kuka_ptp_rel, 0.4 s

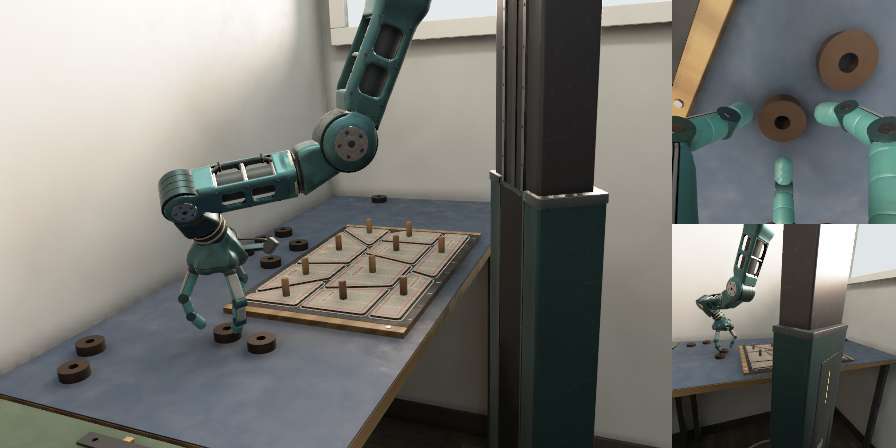R joints -9 17 68 -34 -107 -58, 432 -5 858, 0 0 -100, 45 90 -1, 63, tips 0 -40 152, 34 20 152, -34 20 152. Torso joints 831. Base. Camera 287 990 1287, -6 -96 -27, -100 8 -6

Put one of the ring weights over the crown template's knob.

PTP_REL {A1 0.21, A2 -0.27, A3 -1.62, A4 0.60, A5 2.02, A6 1.05}
GRIP(62.7)
